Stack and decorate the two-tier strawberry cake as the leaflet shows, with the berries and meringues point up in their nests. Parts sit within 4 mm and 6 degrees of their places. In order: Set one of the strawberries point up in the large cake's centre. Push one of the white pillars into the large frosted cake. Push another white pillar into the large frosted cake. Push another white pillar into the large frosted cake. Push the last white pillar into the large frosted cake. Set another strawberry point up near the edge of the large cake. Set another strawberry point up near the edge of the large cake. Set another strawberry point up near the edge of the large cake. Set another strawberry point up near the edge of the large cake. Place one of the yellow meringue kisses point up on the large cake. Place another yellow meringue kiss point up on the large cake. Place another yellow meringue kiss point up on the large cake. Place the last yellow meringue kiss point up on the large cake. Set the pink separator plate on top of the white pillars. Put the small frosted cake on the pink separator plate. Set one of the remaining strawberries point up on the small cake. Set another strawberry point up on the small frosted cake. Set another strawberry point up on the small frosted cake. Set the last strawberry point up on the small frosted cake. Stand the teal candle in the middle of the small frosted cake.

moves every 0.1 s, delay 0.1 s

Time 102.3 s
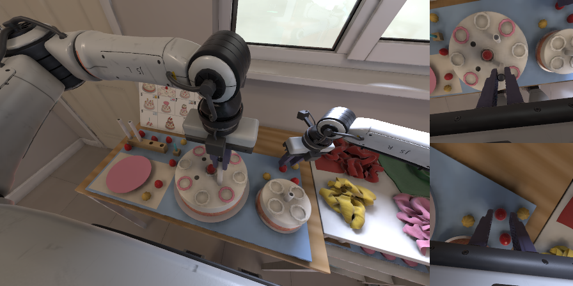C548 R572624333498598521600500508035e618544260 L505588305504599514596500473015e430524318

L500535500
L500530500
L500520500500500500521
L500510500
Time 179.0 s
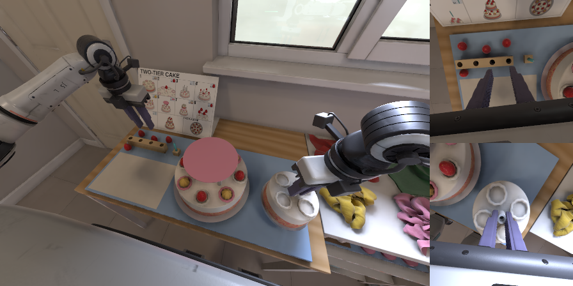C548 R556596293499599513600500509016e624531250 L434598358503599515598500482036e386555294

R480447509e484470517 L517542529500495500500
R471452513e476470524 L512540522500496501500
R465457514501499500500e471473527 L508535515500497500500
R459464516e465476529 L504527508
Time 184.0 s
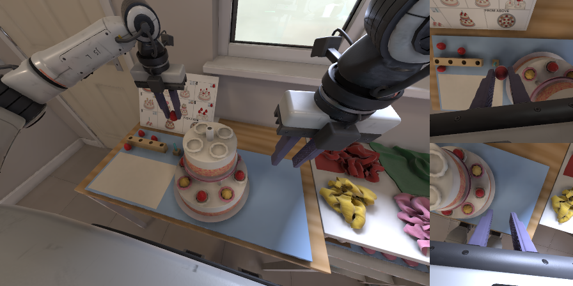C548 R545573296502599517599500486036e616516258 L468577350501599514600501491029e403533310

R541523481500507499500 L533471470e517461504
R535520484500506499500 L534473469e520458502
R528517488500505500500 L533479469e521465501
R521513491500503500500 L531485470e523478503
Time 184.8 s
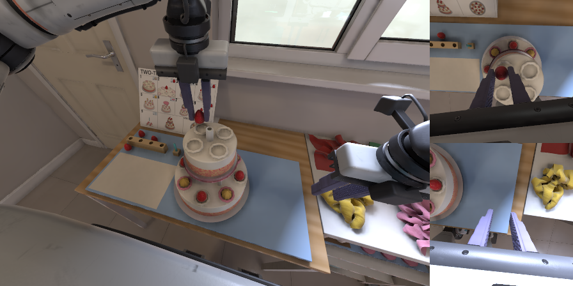C548 R567586287505598517597500474036e629524239 L491563328501599514600501491029e418514313

L501508500
hold
hold
hold
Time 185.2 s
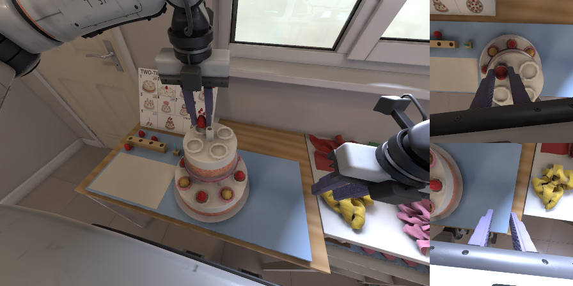C548 R566586287505598517597500474036e629524239 L491566327501599514600500491029e417515313

L500505501
L500511501
L500511501
L500507500500500500510
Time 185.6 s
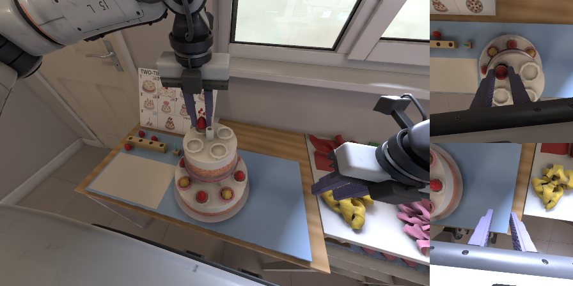C548 R566586287505598517597500474036e629524239 L491568328501599514600500491029e417517314

L500503500500500500507
hold
hold
L500499500
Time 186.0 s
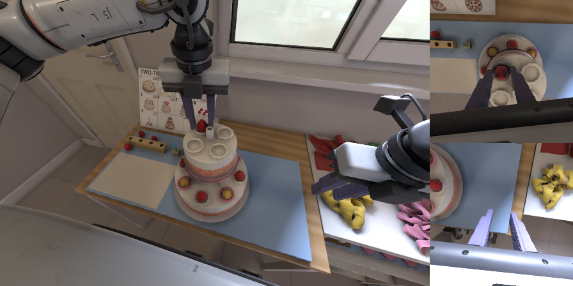C548 R566586287505598517597500474036e629524239 L491570328501599514600500491039e417517314

L500491500
L500482500
L497480502
L492482505
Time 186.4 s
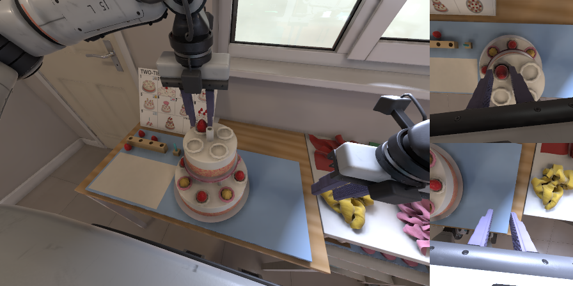C548 R566586287505598517597500474036e629524239 L491565328501599514600500491036e417515313

L483488512500501500500
L474494518500502500500
L466503524500503500500
L461510527500503500500
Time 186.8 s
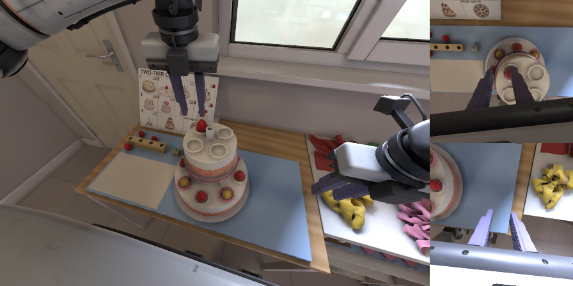C548 R566586287505598517597500474036e629524239 L483560334502599514599500489036e409516310

L460517527500503500500e470513488
L462520526501503500500
L463523526501503501500
L464525525500503501500
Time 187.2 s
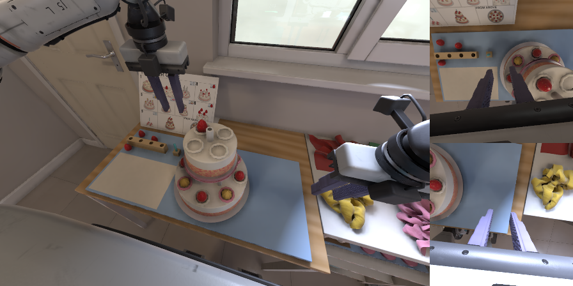C548 R566586287505598517597500474036e629525239 L466568346502599514599500484036e397523305

L464527525500502500500
L465528524501502500500
L466530523501502500500
L467531523500503500500
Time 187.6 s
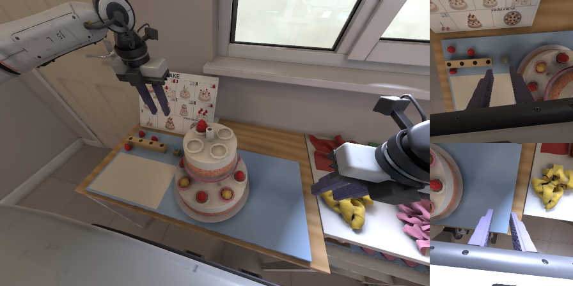C548 R566586287505598517597500474036e629525239 L450580356503599514598500480036e390530301

L468533522
L470535521501502500500
L471537520501502500500
L473538518501502500500
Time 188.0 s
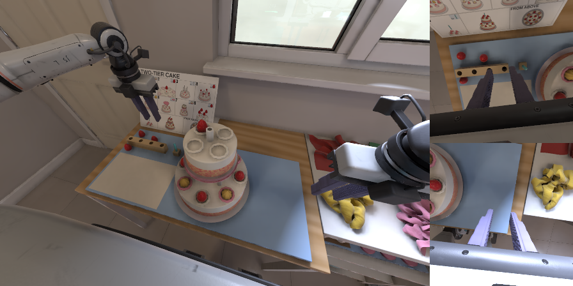C548 R566586287505598517597500474036e629525239 L436595366504599513597500477036e387535298

L476541517501502501500e499508500
L480543514
L486539511501501500500
L490535506
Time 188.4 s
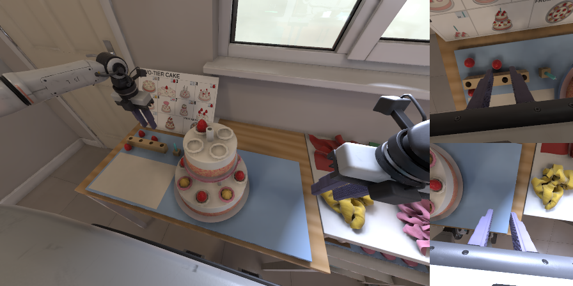C548 R566586287505598517597500474036e629524239 L426613372503599513597500474036e387540298

L495527503
L499519501500500500500
L500510500
hold
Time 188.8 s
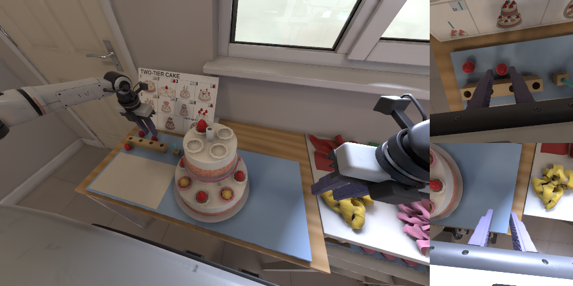C548 R566586287505598517597500474036e629524239 L424624374504599513596500474036e388543299

L500500500
hold
L501502500
L501512500
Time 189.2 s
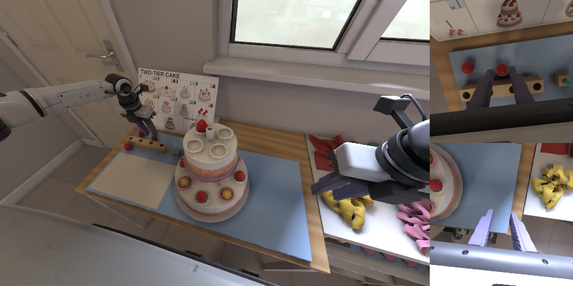C548 R566586287505598517597500474036e629524239 L424624374504599514596500474036e388543299

L501522500
L500521500
L500513500
L500505500
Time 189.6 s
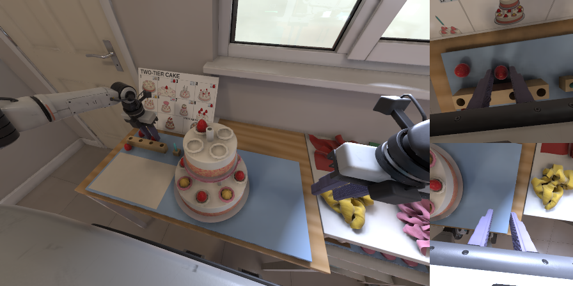C548 R566586287505598517597500474036e629524239 L425632374504599513596500474036e389546300

hold
hold
L500500500500500500491
hold
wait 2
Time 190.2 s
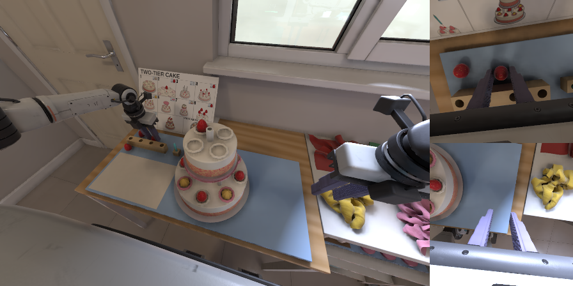C548 R566586287505598517597500474036e629524239 L425633374504599514596500474030e389546300

hold
hold
L500496500
L500490500
L500481500
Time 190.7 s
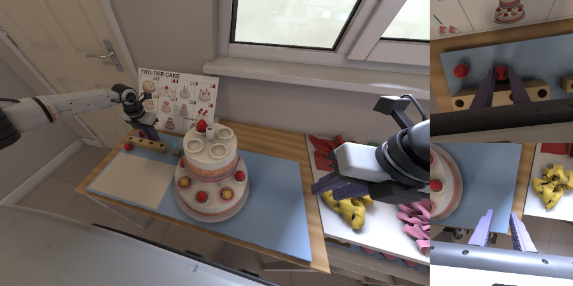C548 R566586287505598517597500474036e629524239 L425631374504599514596500474029e389545300

L501473499
L505465497
L512457493500501500500
L518454489
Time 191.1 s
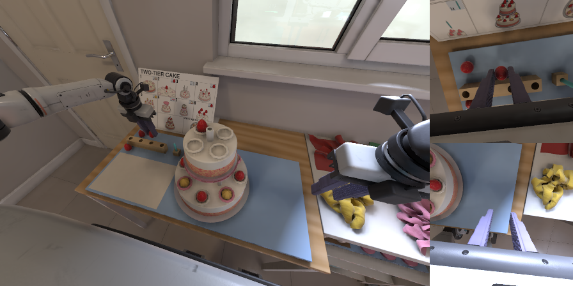C548 R566586287505598517597500474036e629524239 L426618373504599514596500474029e387540298

L523456486499502500500
L527458484499502500500
L529461482500502500500e504484503
L531462481500502500500
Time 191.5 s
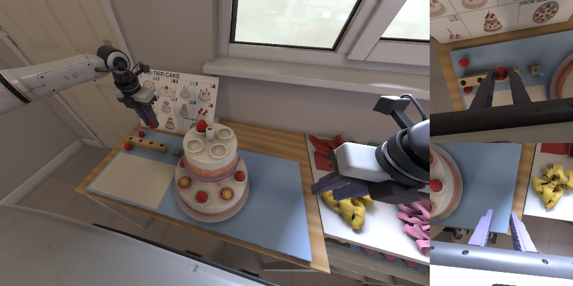C548 R566586287505598517597500474036e629525239 L437599366504599514596500471029e387534298

L532464480499502500500
L533466480499502500500
L534467480499502500500
L535468479499502500500
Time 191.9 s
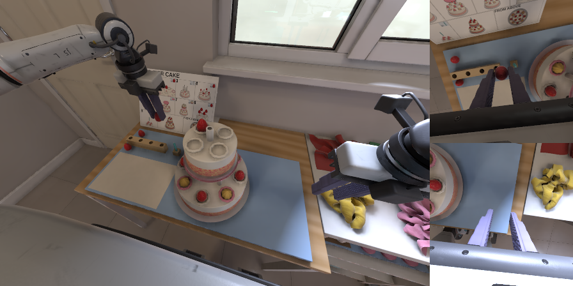C548 R566585287505598517597500474036e629524239 L451583358504599514595501468029e392528302

L536470478500502500500
L537471477500502500500
L537472477499503499500
L538474477499503499500
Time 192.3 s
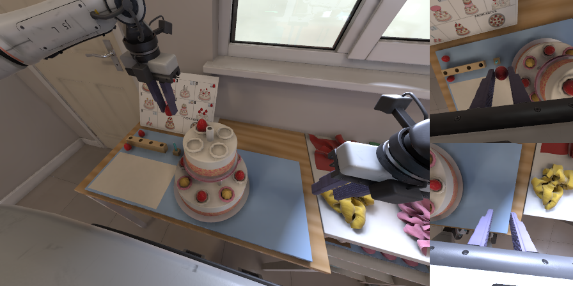C548 R566585287505598517597500474036e629524239 L467570348504599514594501465029e400522307

L539475476500502500500e525481510
L540477475500502500500e529480510
L541480475500503500500e531482509
L542484475499503500500
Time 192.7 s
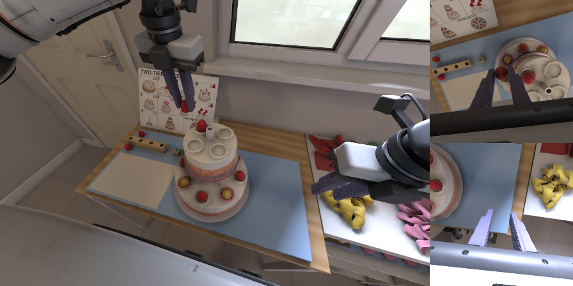C548 R566586287505598517597500474036e629525239 L484560337505599513592501462029e413515312

L543488475500503499500
L539496476500502499500
L533506480500502500500
L524513485
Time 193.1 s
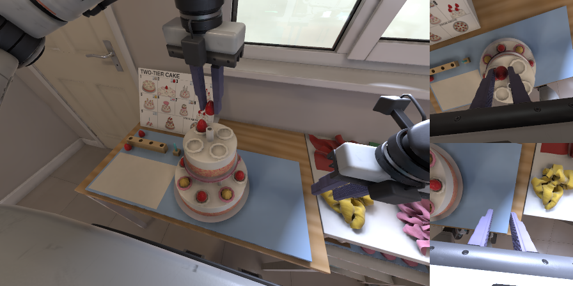C548 R566586287505598517597500474036e629524239 L501556327505599513591501459029e427511314

L515517491499501499500
L507518496
L502517499
L501511499
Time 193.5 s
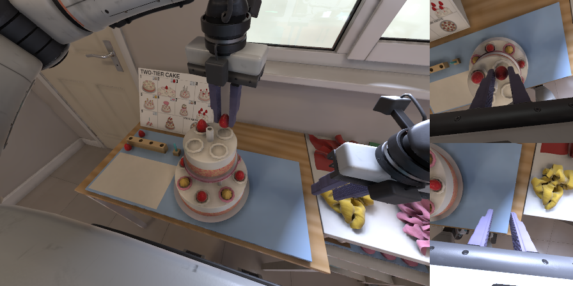C548 R566586287505598517597500474036e629524239 L507563323506599513590500457029e430514316

L500505500
hold
hold
hold
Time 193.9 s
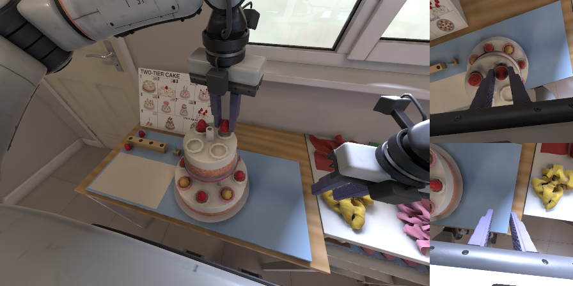C548 R566586287505598517597500474036e629524239 L507566323506599512590500457029e430515316

L500505500
L500510501
L500511501
L500507500500500500507
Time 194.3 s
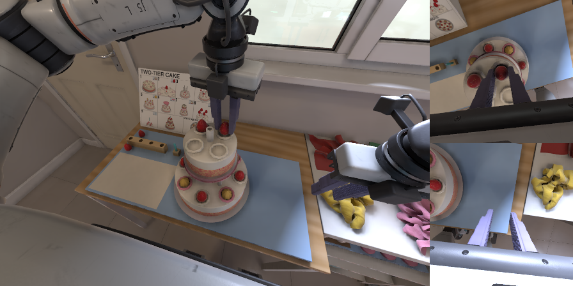C548 R566586287505598517597500474036e629524239 L507569323506599512590500457029e429516316

L500503500
hold
hold
hold
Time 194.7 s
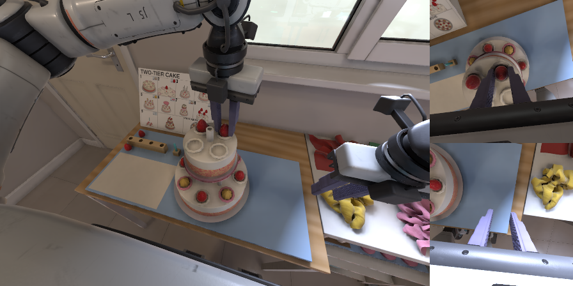C548 R566586287505598517597500474036e629524239 L507570323506599512590500457036e429517317

hold
L500498500
L500490500e501490497
L499481500e501487496
L495476501501500500500
